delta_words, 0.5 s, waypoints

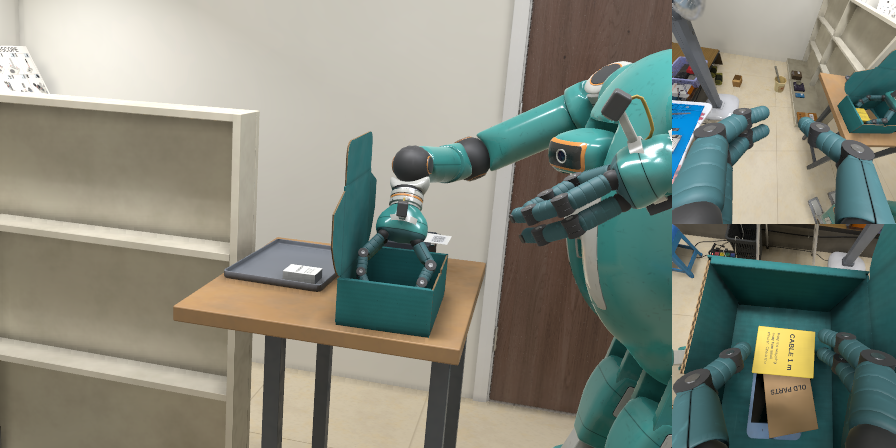R 117 395 1232, -14 82 -56, -99 -8 13, 74, tips 0 -46 146, 12 45 147, -12 46 147. L 211 156 751, -78 50 37, 34 -15 93, 32, tips 0 25 146, 12 -24 147, -12 -24 147. Base. Camera 447, 1 23 97, 100 -5 0

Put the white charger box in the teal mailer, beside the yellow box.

R right 30 up 72 away 61 tipnear 4 cw 4 tipright 3 open 1t500501500i500501500 L right 0 open 1t500500500i500500500m500500500 B500500500
